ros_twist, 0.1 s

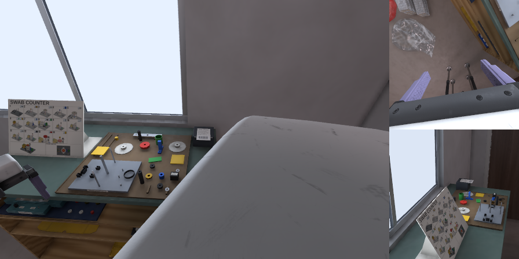R 654 -50 268, 0 0 -100, 0 -100 0, 110. Base. Head -59 33. Camera 216 -76 612, 43 -72 -54, -86 -51 0

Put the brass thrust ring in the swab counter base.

twist: {linear: {x: 0.000, y: 0.000, z: 0.000}, angular: {x: 0.00, y: 0.00, z: 0.00}}
gripper: {position: 0.110}
cmd_vel: {linear: {x: 0.281, y: 0.134}, angular: {z: -0.51}}
head: {pan: 0.00, tilt: 0.00}
